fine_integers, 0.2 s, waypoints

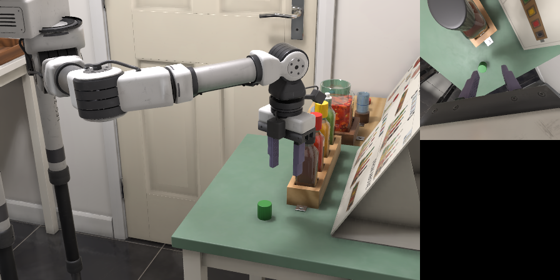R 777 -101 127, 0 1 -100, 86 -51 0, 50. Base. Camera 892 -1272 712, -21 89 -41, 98 22 -3
77743,-10133,12654,-27220,-15565,-115,4984,0,0,0

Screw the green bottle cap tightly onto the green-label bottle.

75826,-10438,10554,-23350,-21034,-73,4984,1,-4,0
